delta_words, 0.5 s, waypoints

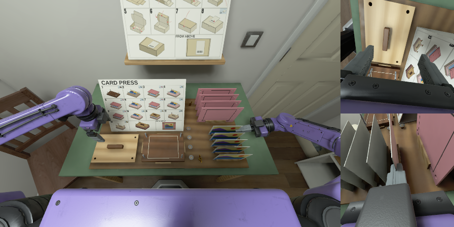R 363 633 299, -91 42 0, 0 0 100, 0. L -299 527 255, 0 100 0, 0 0 100, 94. Base. Head 0 57. Camera 703, 0 84 54, 100 0 0

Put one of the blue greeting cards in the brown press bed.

R left 9 up 74 near 3 tipnear 2 cw 3 tipright 1 close 1 L near 1 B500500500
